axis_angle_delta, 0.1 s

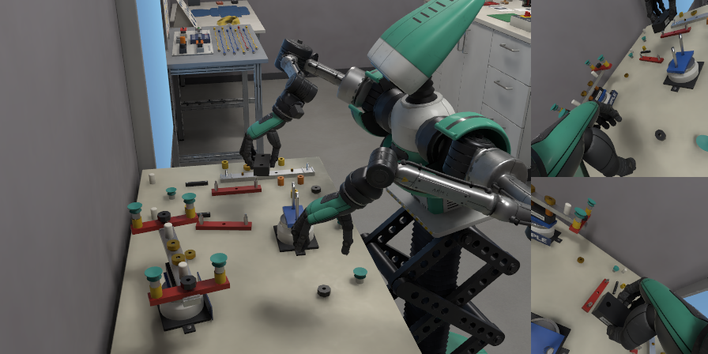R 460 -90 176, 0 0 -100, 97 -24 0, 34, tips 15 21 124, 21 70 126, 4 70 125, -13 68 122, -28 66 109. L 435 308 166, 0 -1 -100, -80 61 0, 66, tips 15 -6 124, 21 -87 125, 4 -87 125, -12 -87 121, -28 -89 109. Base. Camera 788 1196 786, -23 -87 -44, -96 27 -3

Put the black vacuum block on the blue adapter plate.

right position: -2.4 4.8 1.1; rotation: 0.07 -0.02 1.00 4.0; gripper: 2.0; thumb: -0.1 2.9 -0.9; index: -0.1 -1.7 -0.5; middle: 0.0 -0.7 -0.2; ring: 0.0 -0.5 -0.2; little: 0.0 -0.1 0.0
left position: 0.0 0.0 0.0; rotation: 0.41 0.74 0.53 0.1; gripper: 6.6; thumb: 0.0 0.0 0.0; index: 0.0 0.0 0.0; middle: 0.0 -0.1 0.0; ring: 0.0 0.0 0.0; little: 0.0 0.0 0.0
base: 0.0 0.0 0.0
